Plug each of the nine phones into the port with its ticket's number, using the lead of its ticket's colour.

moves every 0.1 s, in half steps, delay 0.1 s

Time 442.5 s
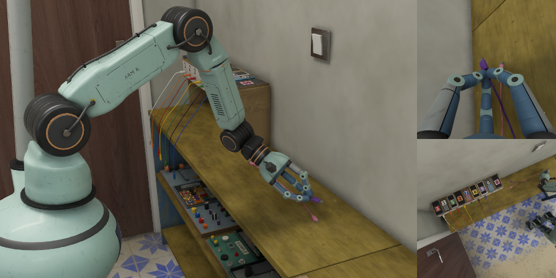C522 R558657533571556458452583529000t500493646i509503647m494502648e484543537

R495448514504494502500
R493440518506490504500
R491432521508486503500
R489426523510480503500
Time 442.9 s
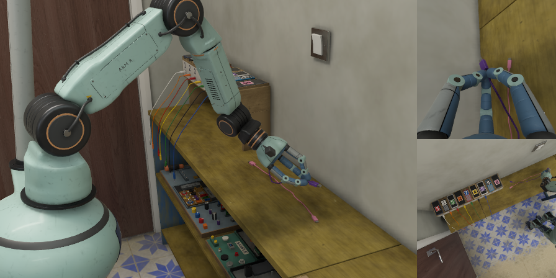C522 R557645537573559466448581529000t500493646i509503647m494502648e478530533

R490426527510476505500
R492428529513472507500
R492426531514470507500
R490424529516468507500
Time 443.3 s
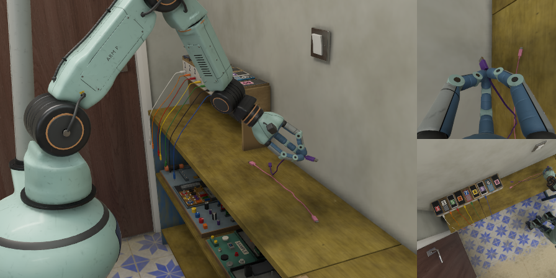C522 R555629544575565487439576525000t500493646i509503647m494502648e467515525

R490424531517468509500
R490424531519470509500
R490422533521472509500
R490418535521472511500
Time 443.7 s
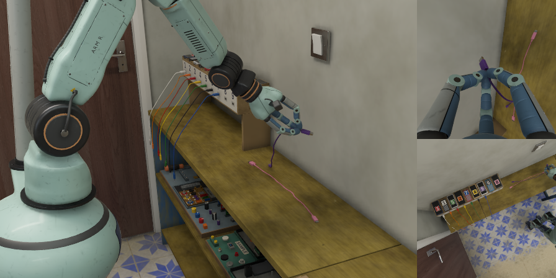C522 R553612551571569513430568520000t500493646i509503647m494502648e456504514

R490418535521474513500
R492418535519474511500
R492418537517474509500
R490424533511476507500
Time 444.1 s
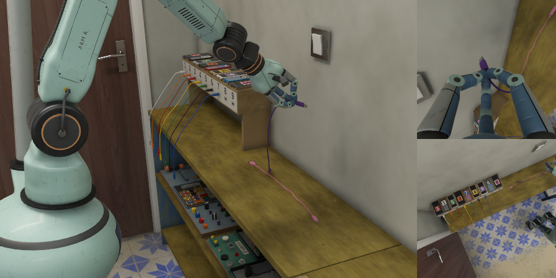C522 R551595560561571535422560515000t500493646i509503647m494502648e448499508

R490426533504476502500
R492430531500474496500
R494436530495474492500
R494440528489476489500
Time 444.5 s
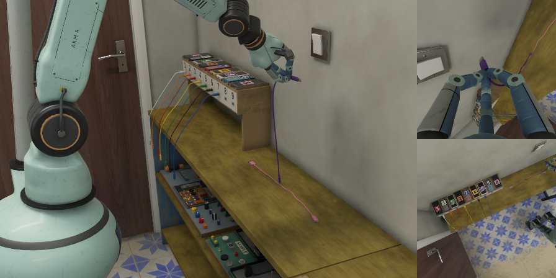C522 R549580567555570546421561500000t500493646i509503647m494502648e443497505

R494444526487476485500
R493454522487478483500
R493462518487482485500
R495468516489486487500
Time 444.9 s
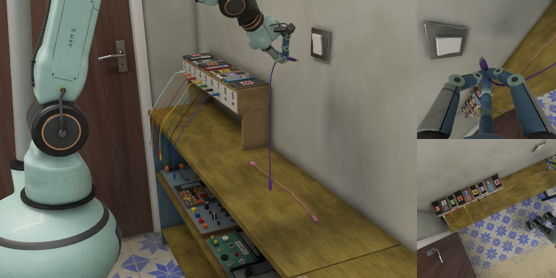C522 R547569572555569548430569481000t500493646i509503647m494502648e439495505

R497474512491488491500
R499482508493492492500
R498488506496496494500
hold
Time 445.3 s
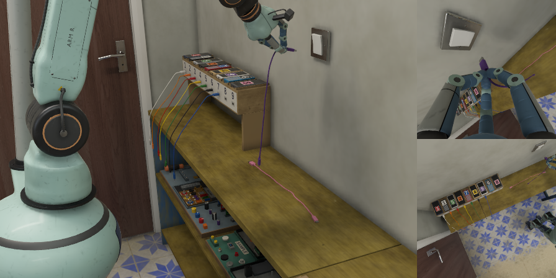C522 R547565574556568548436572473000t500493646i509503647m494503648e438495504

R500498500500498500500
hold
R500500500
hold
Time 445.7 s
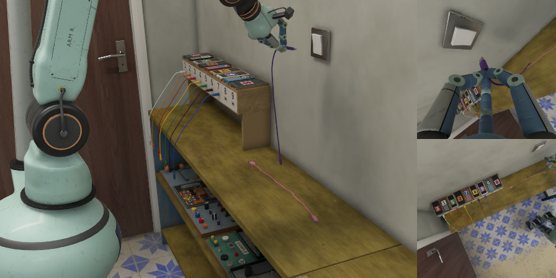C522 R547565574556568548436572473000t500493646i509503647m494503648e438495504

hold
hold
hold
hold
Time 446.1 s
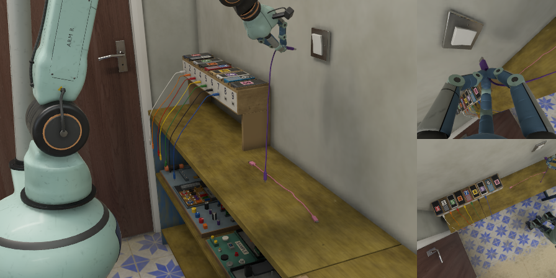C522 R547565574556568548436572473000t500493646i509503647m494503648e438495504

hold
hold
hold
hold
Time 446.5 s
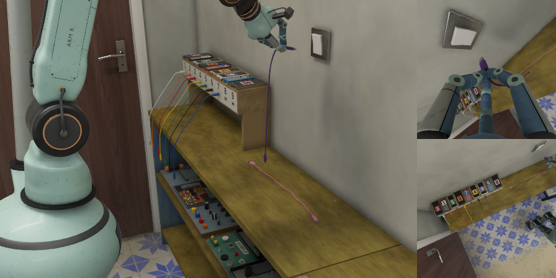C522 R547565574556568548436572473000t500493646i509503647m494503648e438495504

hold
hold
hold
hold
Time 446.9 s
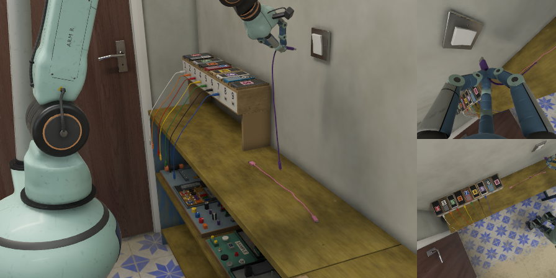C522 R547565574556568548436572473000t500493646i509503647m494503648e438495504

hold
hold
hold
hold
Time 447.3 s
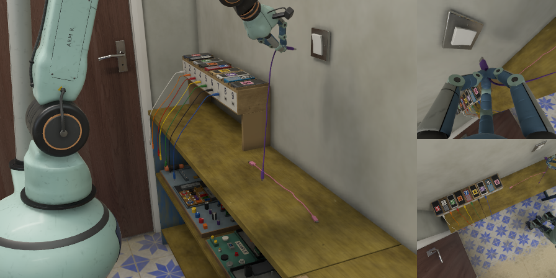C522 R547565574556568548436572473000t500493646i509503647m494503648e438495504

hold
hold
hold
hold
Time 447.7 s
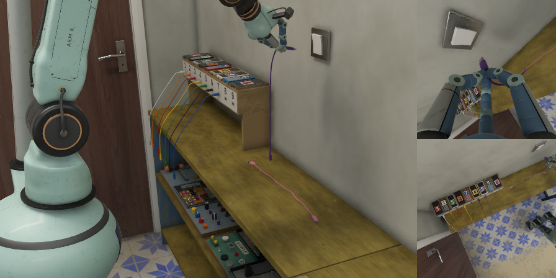C522 R547565574556568548436572473000t500493646i509503647m494503648e438495504

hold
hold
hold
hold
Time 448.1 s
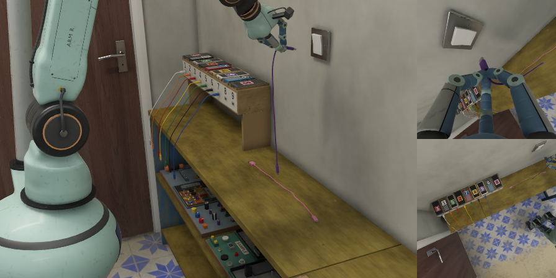C522 R547565574556568548436572473000t500493646i509503647m494503648e438495504

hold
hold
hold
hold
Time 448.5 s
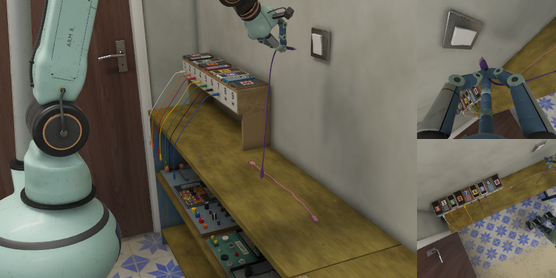C522 R547565574556568548436572473000t500493646i509503647m494503648e438495504

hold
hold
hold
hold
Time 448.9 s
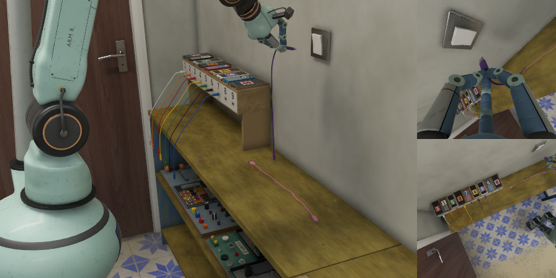C522 R547565574556568548436572473000t500493646i509503647m494503648e438495504

B499502500
B495506500
B490512500
B484519500
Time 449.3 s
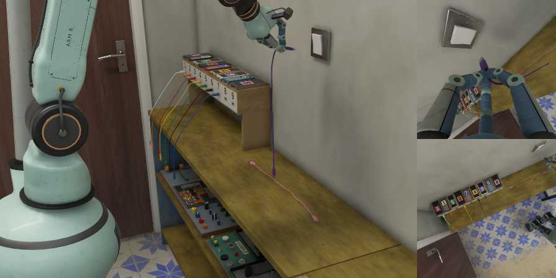C522 R544565575555568548436572473000t500493646i509503647m494503648e435495506

B480524500
B476528500
B473532500
B472534500
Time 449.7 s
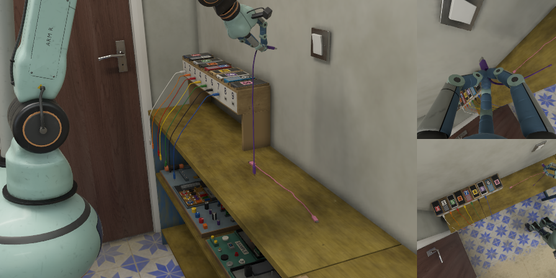C522 R530565582555568548436572473000t500493646i509503647m494503648e421495512

B471535500
B471535501
B472534501
B475530500
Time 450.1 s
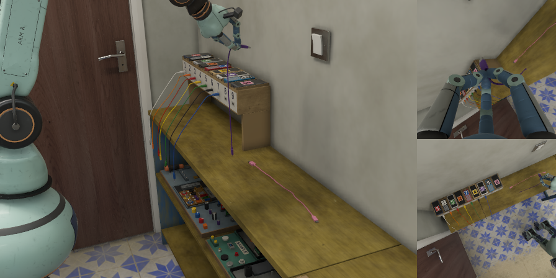C522 R511565590556568548436572473000t500493646i509503647m494503648e403495521

B478526500
B482521500
B486516500
B492510500
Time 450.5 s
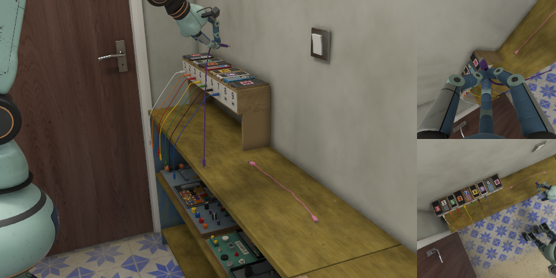C522 R500565596556568548436572473000t500493646i509503647m494503648e392495526

hold
hold
hold
hold
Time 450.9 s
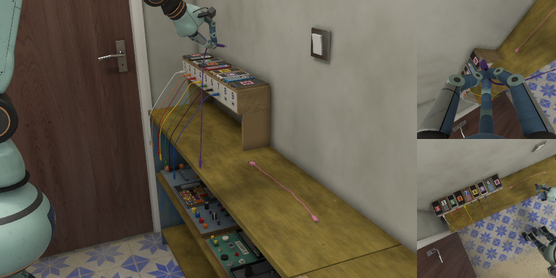C522 R500565596555568548436572473000t500493646i509503647m494503648e391495526

hold
hold
hold
hold
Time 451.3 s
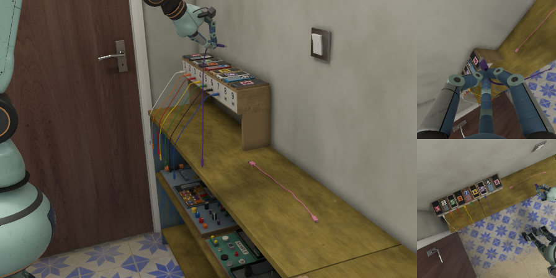C522 R499565596556568548436572473000t500493646i509503647m494503648e391495526

R496500504502500500500
R491500509504498500500
R485500515504496502500
R479502519506496502500
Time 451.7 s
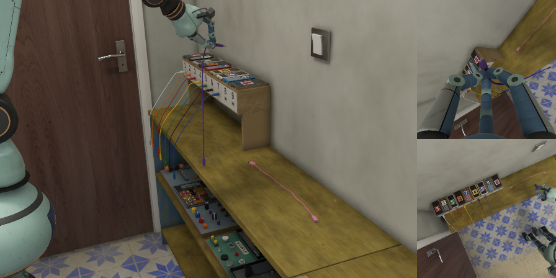C522 R497565598555567550436572473000t500493646i509503647m494503648e390495526

R472502526510496501500
R466502532510496499500
R458502539510496497500
R455502545510496493500
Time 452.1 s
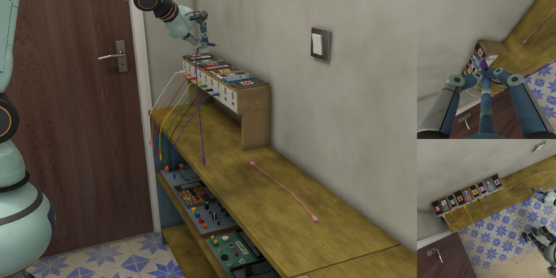C522 R490565605554563556437574477000t500493646i509503647m494503648e388494526

R453502545507498489500
R451502547507500487500
R453502547505502484500
R453500547501504482500
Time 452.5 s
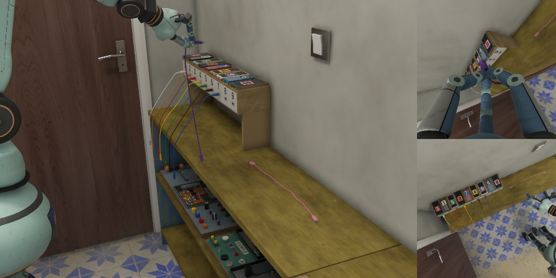C522 R480566615559555559445581480000t500493646i509503647m494503648e384493525

R451500547499506484500
R451502547497506486500
R453504547497504488500
R453504547497504492500
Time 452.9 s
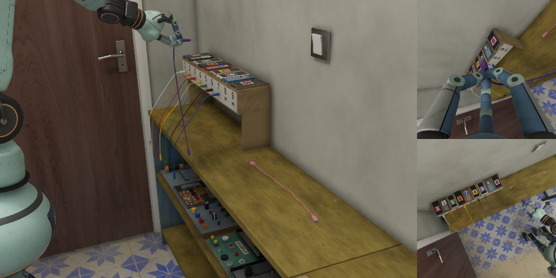C522 R470566625568549555453586481000t500493646i509503647m494502648e383493527

R455510543
R458520539498500500500
R466530532498500502500
R472540528498500504500
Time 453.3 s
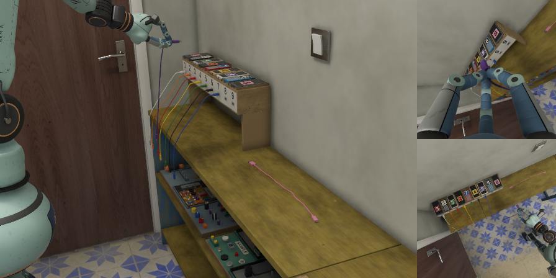C522 R461570633569549553454586480000t500493646i509503647m494502648e385494532

R477552522
R483564513498500502500
R490576507
R496586502
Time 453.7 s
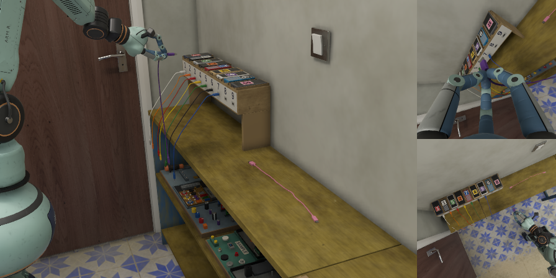C522 R457583636568551552453585479000t500493646i509503647m494502648e388497540

R502588502
R510586503
R520584507
R529578512
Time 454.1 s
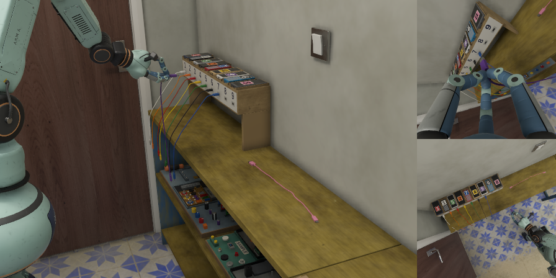C522 R459602637568551553453585479000t500493646i509503647m494502648e394504552

R539570515
R549566519
R560558522
R566552524
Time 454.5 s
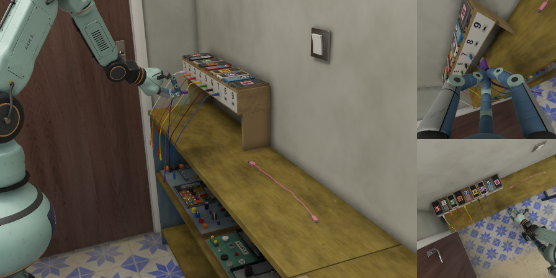C522 R470617641568551552452585479000t500493646i509503647m494502648e404514562

R568546526
R566542524
R562536522
R560530522
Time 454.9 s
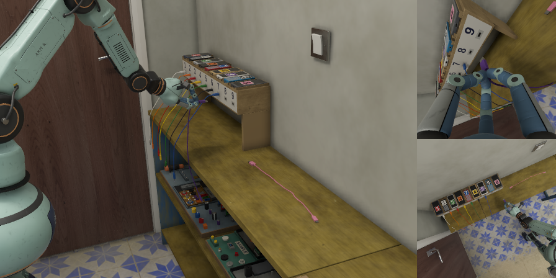C522 R484626646568551553452585479000t500493646i509503647m494502648e413524569

R555526520
R549522519
R541516515
R533510512
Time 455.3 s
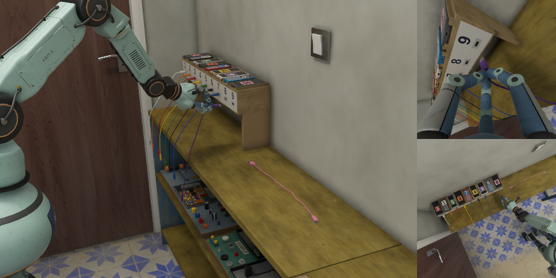C522 R495631650568551553452585479000t500493646i509503647m494502648e419532571

R525506510
R520502507
R514502505
R508500503
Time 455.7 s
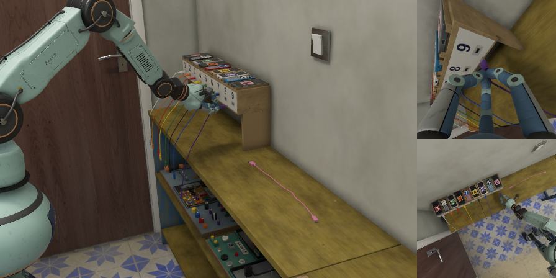C522 R499632652568551553452585479000t500493646i509503647m494502648e421535572

R504500502
hold
hold
hold
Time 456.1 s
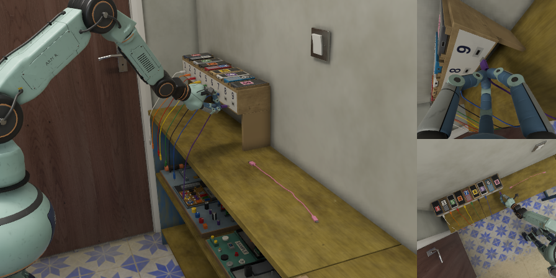C522 R500632652568551553452585479000t500493646i509503647m494502648e421536572

hold
hold
hold
hold
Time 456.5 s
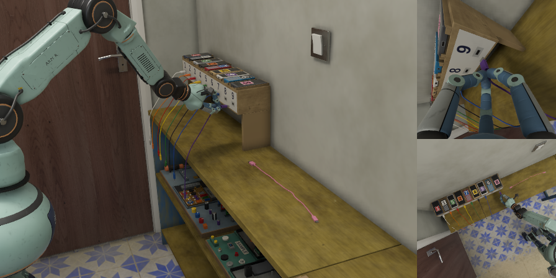C522 R500632652568551553452585479000t500493646i509503647m494502648e421536572

hold
hold
hold
hold
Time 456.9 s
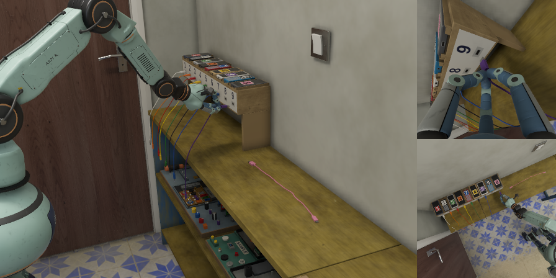C522 R500632652568551553452585479000t500493646i509503647m494502648e421536572

hold
hold
R502500500500500498500
R504498500500500496500
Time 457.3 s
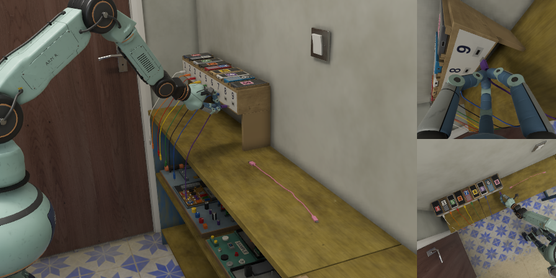C522 R500632652568551553453586479000t500493646i509503647m494502648e421536572

R508498501500500496500
R510498501502502494500
R510498501501502492500
R508498501501500492500
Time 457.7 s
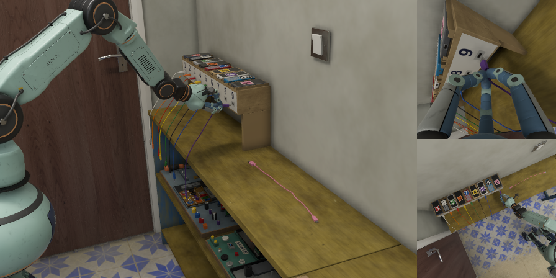C522 R502632652571547552457588479000t500493646i509503647m494502648e422537573

R508498503500500494500
R506500504
R504502504
R502502504
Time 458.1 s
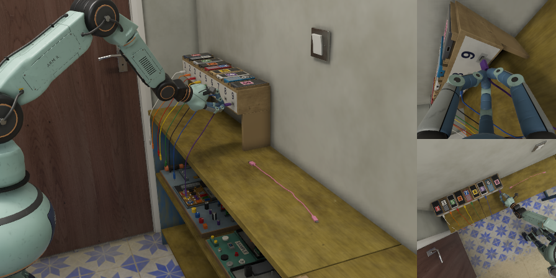C522 R503632653572546552459589479000t500493646i509503647m494502648e422538573

R502502504
R504502504
R506502504
R508500503
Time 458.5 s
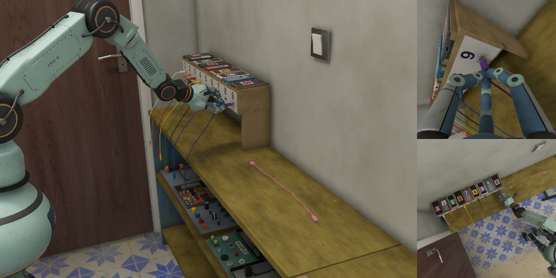C522 R504632654572546552459589479000t500493646i509503647m494503648e422539574

R508500503
R510500503
R512500503
R512498503
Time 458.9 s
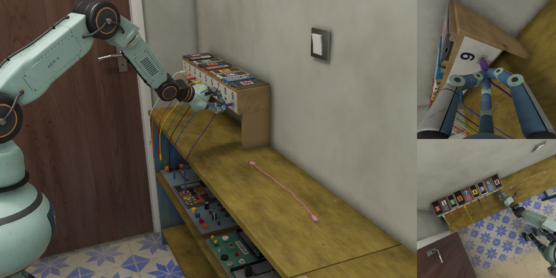C522 R505632654572546552459589479000t500495645i509504647m494503648e423540574

R512498505
R514500505
R514500505
R514498505
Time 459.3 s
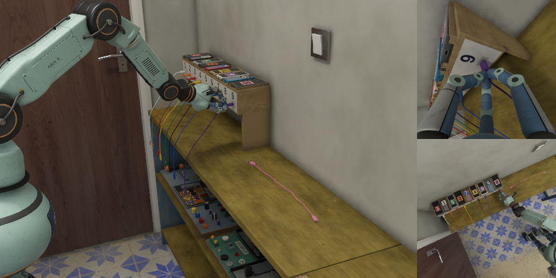C522 R506632655572546552459589479000t500495645i509504647m494503648e423541574

R516500507502500498500
hold
hold
hold
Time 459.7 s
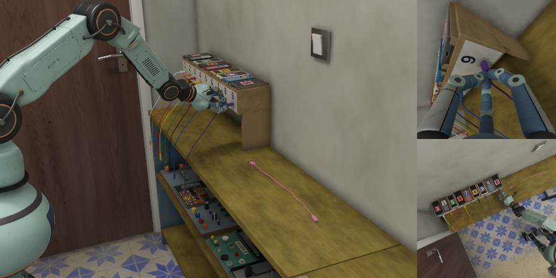C522 R506632655572545552459589479000t500496644i508505647m494504648e423541574

hold
R508500503t500501500i492495496
R502500502t500496501i497498498m503498497
R500502502t500489502i504503499m494504498
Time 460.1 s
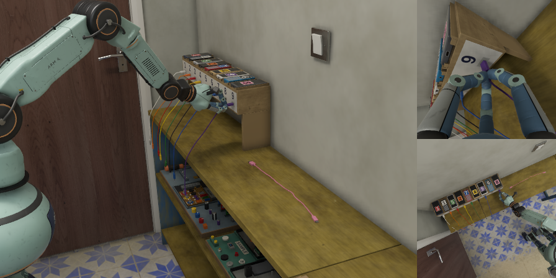C522 R506632654572545552459589480000t500495645i508505647m494503648e423541574

Rt500485502i509505500m489507499
R500500502i510506501m489507500
R496496498i507504501
R488486495i502501500m497502500
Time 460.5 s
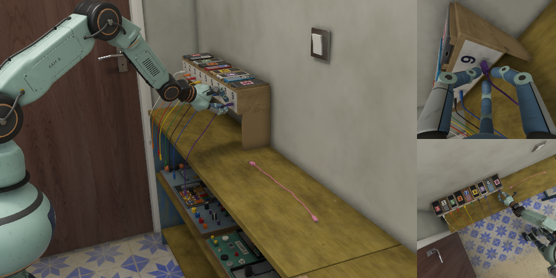C522 R506632655572545552459589480024t500480647i517510647m483510647e423540574

R478474493
R465464490
R455454487
R449444481
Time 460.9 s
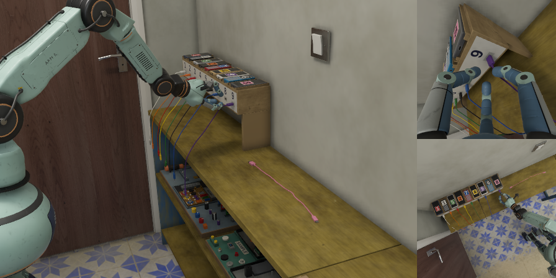C522 R499624653572545553460589480024t500480647i517510646m482510646e418532571

R444432478
R449430479
R459438485
R478462493
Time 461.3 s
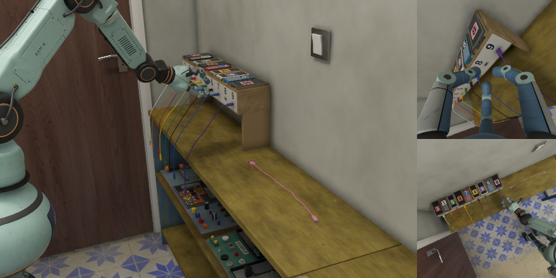C522 R488610648572545553460589480024t500480647i517510646m482510646e410519565

hold
R502500500
hold
hold
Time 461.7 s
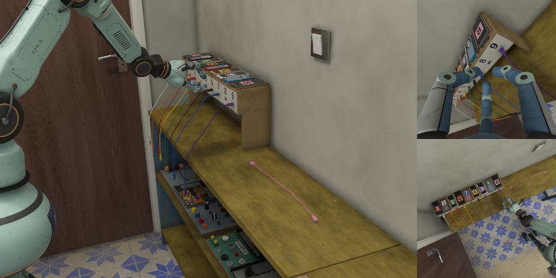C522 R488608648572545553459589480024t500480647i517510646m482510646e409518564

hold
Rt500497501i503502501m498501501
Rt500482505i515509505m485509505
Rt500460505i534520505m466520505
Rt500450500i544526500m455526500
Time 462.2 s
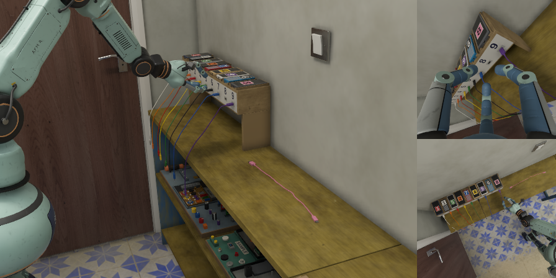C522 R488609648572545552459589480061t500460652i533519652m468519651e409518564

Rt500459495i538522495m461522495
Rt500477494i523513494m477513494
Rt500490497
hold
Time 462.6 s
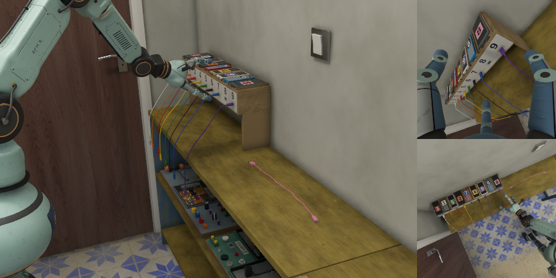C522 R488609648572545552459589480142t500419647i569540647m430540647e409518564

hold
hold
R490500497t500513500i490494500m510494500
R479500491m511494500
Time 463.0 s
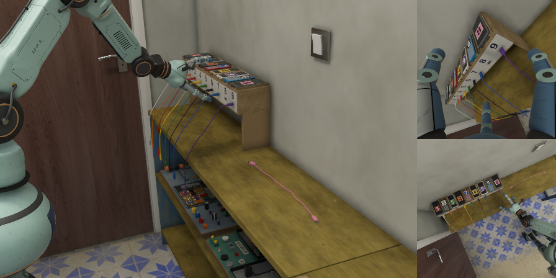C522 R487609648572545552459589480141t500421647i568539647m432539647e409517564

R463500486t500510500i490494500m510494500
R449500481t500506499i491495499m509495499
R441500480t500505500i490494500m510494500
R442500478t500505500i490494500m510494500
